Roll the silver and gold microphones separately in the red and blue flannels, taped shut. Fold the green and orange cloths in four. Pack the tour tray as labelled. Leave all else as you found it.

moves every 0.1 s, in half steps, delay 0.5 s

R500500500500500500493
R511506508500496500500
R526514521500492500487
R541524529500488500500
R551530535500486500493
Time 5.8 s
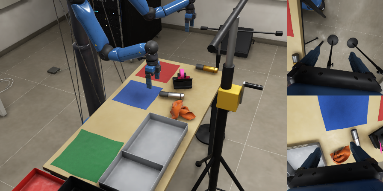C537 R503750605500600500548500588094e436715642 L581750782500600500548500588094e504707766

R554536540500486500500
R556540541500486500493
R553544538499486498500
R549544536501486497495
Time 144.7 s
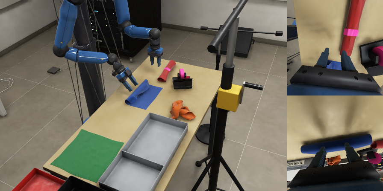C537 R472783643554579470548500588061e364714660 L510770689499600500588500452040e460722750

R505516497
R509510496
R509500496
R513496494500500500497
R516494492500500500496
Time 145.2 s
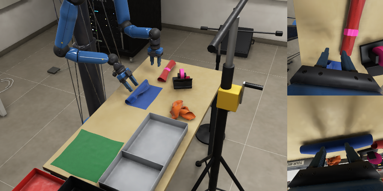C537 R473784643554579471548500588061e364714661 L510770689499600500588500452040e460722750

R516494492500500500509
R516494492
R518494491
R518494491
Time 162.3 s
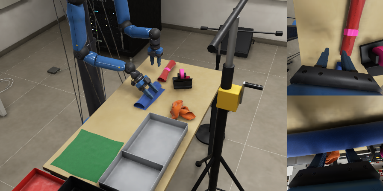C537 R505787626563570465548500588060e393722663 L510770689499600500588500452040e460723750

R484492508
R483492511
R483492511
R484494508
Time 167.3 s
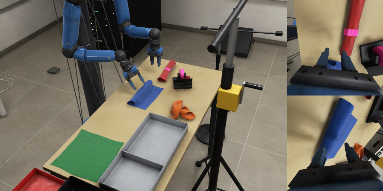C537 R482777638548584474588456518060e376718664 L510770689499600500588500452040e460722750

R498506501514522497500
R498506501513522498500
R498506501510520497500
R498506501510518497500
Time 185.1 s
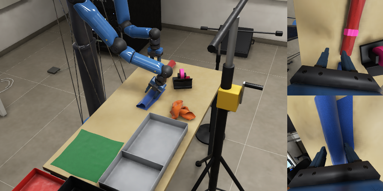C537 R498788630458588523577548458062e454705642 L510770689499600500588500452040e460722750

hold
hold
R500502500493500486500
R498502501487500473500
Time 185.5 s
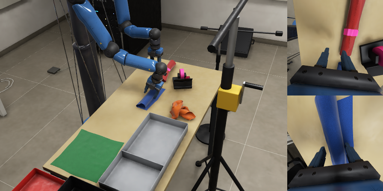C537 R497789630470594516583534455062e442713646 L510770689499600500588501452040e460723750

R496502502485500470500
R498500501482500469500
R500500500482500469500
R502502499485500470500
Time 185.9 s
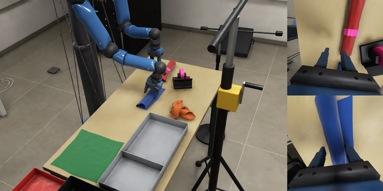C537 R497789630471595515583533455062e441713647 L510770689499600500588500452040e460722750

R502502499485500470500
R502502499482500469500
R502502499482500469500
R500500500485500470490
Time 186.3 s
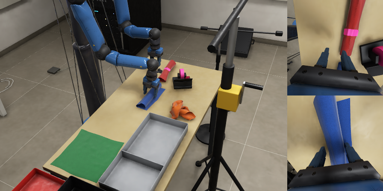C537 R497789630490599506587512453062e427719653 L510770689499600500588500452040e460722750

R500500500488500477500
R502500499492500484481
R505500497494500487500
R505500497495500489473
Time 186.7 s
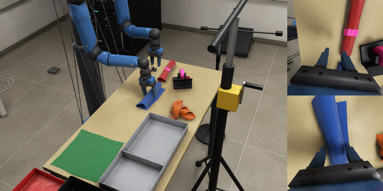C537 R498789630514599493587485453062e412722658 L510770689499600500588501452040e460722750

R504500498496500493500
R501498497496500496500
R501498497
R502498499500500500492
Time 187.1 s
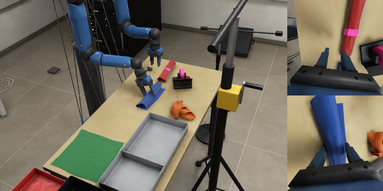C537 R498789629534592482581461456062e402723661 L510770689499600500588500452040e460722750

R502500499505500506500
R504500498507500514500
R504500498511500521500
R504500498514500524500
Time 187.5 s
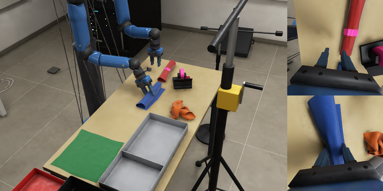C537 R499789629539589479579455457042e400723662 L510770689499600500588500452040e460723750

R504500498513500527500
R504498498514500529500
R505498497516502528500
R505498497516500528500
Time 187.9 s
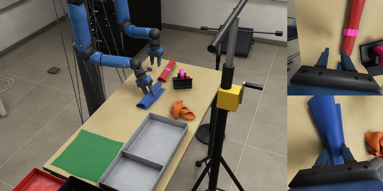C537 R499789629537591481580459456042e403723661 L510770689499600500588500452040e460722750

R504498498514500529500
R504498498514500529500
R504498498516500528500
R504498498516500528500
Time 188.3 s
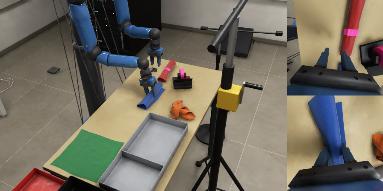C537 R500790628515598492587483453042e415722657 L510770689499600500588500452040e460723750

R505498497514500529500
R505498497514500529500
R504498498515500526500
R504498498514500524500
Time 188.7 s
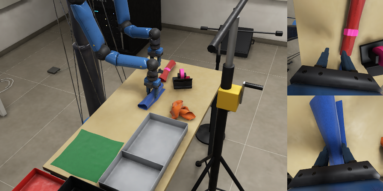C537 R501790628496600502588504452042e430718651 L510770689499600500588500452040e460723750

R504498498510500520500
R500498500506500513510
R498498501504500507506
R498496501502500504515
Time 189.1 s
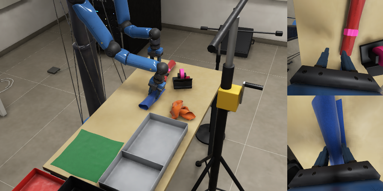C537 R502790627472595516583532455042e447710644 L510770689499600500588500452040e460723750

R498500501499500498500
R496500502497500495510
R495498503496500491500
R494500501493500486500
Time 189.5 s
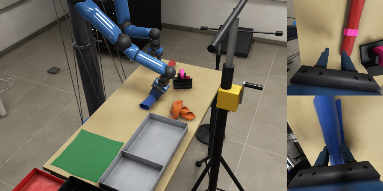C537 R503789627458588523577548458042e463696638 L511770689499600500588500452040e460722750

R495500503489500483500
R496500502487500479500
R498500501491500482500
hold
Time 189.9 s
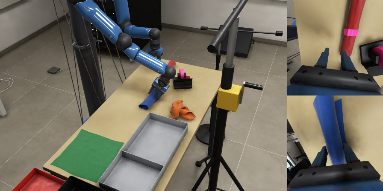C537 R503789627458588523577548458060e462698638 L510770689499600500588500452040e460722750

hold
hold
hold
hold
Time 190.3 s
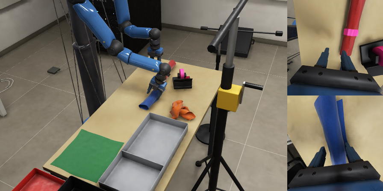C537 R502789627468593517582536455062e447710644 L510770689499600500588501452040e460723750

hold
hold
hold
R500500500493500486500
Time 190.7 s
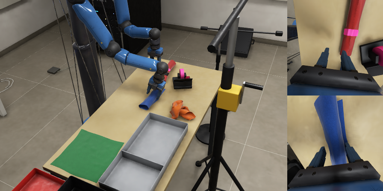C537 R502789627474595515584530454062e445711645 L510770689499600500588500452040e460722750

R502502499485500474500
R500502500483500471500
R500500500484500468500
R498500501482500469500
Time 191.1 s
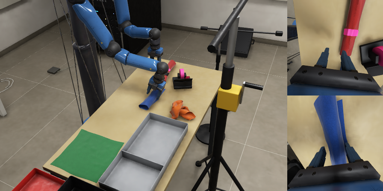C537 R502789627474595515584530454062e445711645 L510770689499600500588500452040e460722750

R500500500482500469500
R502502499485500470500
R502502499485500470500
R502500499482500469500
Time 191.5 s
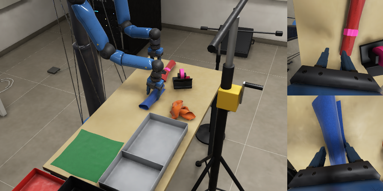C537 R502789627489599506587513452062e434717650 L510770689499600500588501452040e460723750

R500500500483500471492
R500500500487500475500
R502500499490500480483
R504500498490500485500
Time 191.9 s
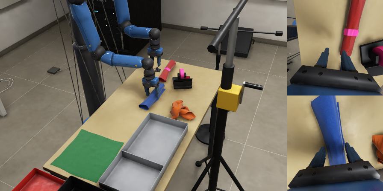C537 R502789627510599495587488452062e419721655 L510770689499600500588500452040e460722750

R505498497490500485484
R504498498493500486500
R502498499495500489500
R502500499497500495500
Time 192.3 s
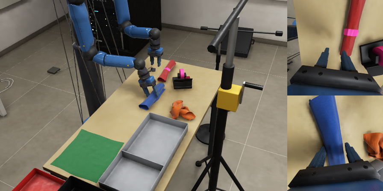C537 R502789627534592482581461456062e407723660 L510770689499600500588500452040e460722750

R502500499499500498493
R502498499503500505500
R498498501506500513500
R496496502513500521500
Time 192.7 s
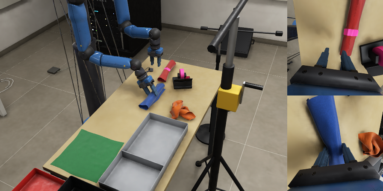C537 R503789626544586476576449458044e401723661 L510770689499600500588500452040e460722750

R496494502515500526500
R496496502515500530500
R496496504516500532500
R495498503518500531500
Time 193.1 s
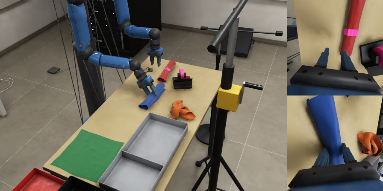C537 R503789626546585475575448459043e401723661 L510770689499600500588500452040e460723750

R495498503518500531500
R495496503518500531500
R495494503516500532500
R495496503516500532500
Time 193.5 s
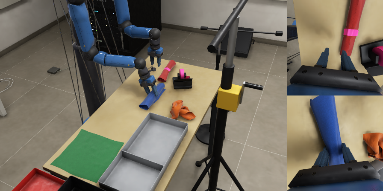C537 R503788627528595485583468454043e410723658 L510770689499600500588500452040e460723750

R496498504518500531500
R495498503518500531500
R496498502518500531500
R496498502516500532500
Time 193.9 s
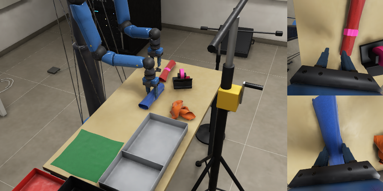C537 R502788627507600497587493452043e424720654 L510770689499600500588500452040e460723750

R496500502516500532500
R497502504514500524500
R495504503511500517510
R493504504504500509507
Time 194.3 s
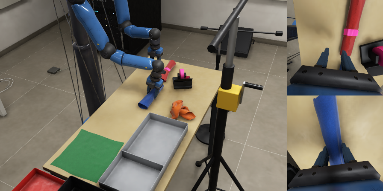C537 R500788628479597512585524453043e439715648 L510770689499600500588500452040e460723750

R495502503
hold
hold
hold
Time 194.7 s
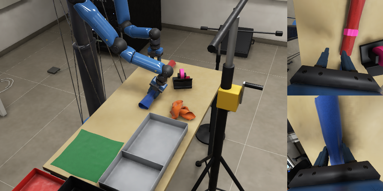C537 R500788628458588524577548458043e457703640 L510770689499600500588500452040e460722750

R500500500500500500508
R500498500498500496500
R498498501496500493514
R495498503495500489500
